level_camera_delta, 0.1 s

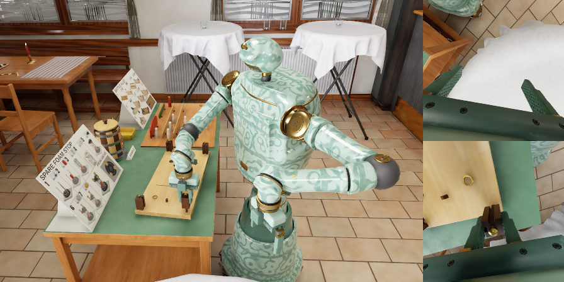R -119 850 986, -1 100 0, 99 1 -16, 30. L 151 743 691, 0 100 0, 45 0 -89, 110. Base. Camera 942, -1 51 86, 100 2 0

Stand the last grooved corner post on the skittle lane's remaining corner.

R501501499500500500490 L500500500
